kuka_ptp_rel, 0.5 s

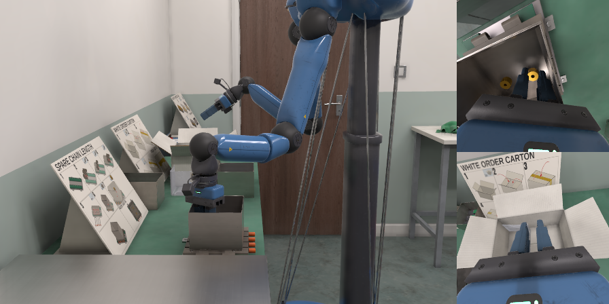R joints 22 -12 137 24 -75 156, 485 -287 266, 82 9 -57, 11 -99 0, 19. L joints 44 17 82 0 -99 -167, 411 541 63, 0 1 -100, 84 -54 0, 21. Torso joints 791. Base. Camera 292 1748 512, 4 -98 -19, -100 -4 -1

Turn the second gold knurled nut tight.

R: PTP_REL {A1 -0.05, A2 0.04, A3 -0.06, A4 -0.05, A5 0.01, A6 0.03}
L: PTP_REL {A1 0.07, A2 0.30, A3 -0.44, A4 0.15, A5 -0.31, A6 2.07}
L: GRIP(36.4)
SET_base({forward 0.0, left 0.1, turn_left 0.05})
